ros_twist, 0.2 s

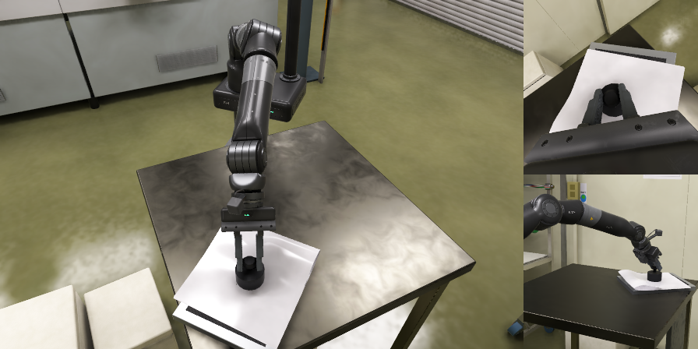R 909 356 892, 61 26 -75, 39 -92 0, 29. Camera 1316 530 1534, -71 -26 -66, -35 94 1

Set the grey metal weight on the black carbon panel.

twist: {linear: {x: -0.001, y: 0.001, z: -0.026}, angular: {x: 0.00, y: 0.00, z: 0.00}}
gripper: {position: 0.000}
